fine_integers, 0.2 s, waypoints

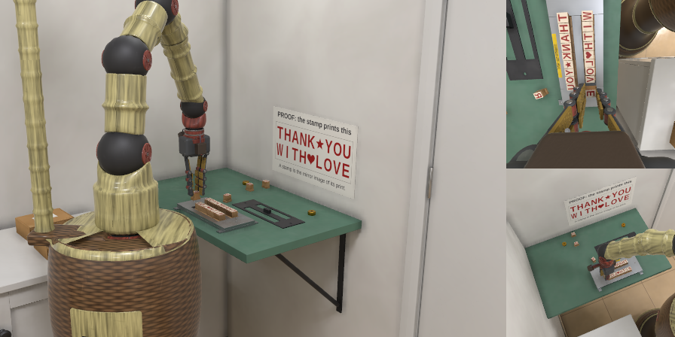R 533 -93 75, 0 0 -100, -65 76 0, 21. Camera -1448 -416 723, 96 7 -28, 7 -100 1
53281,-9293,7460,10952,-29436,-42,2097

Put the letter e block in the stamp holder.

53205,-9281,6525,10957,-29435,-27,1015
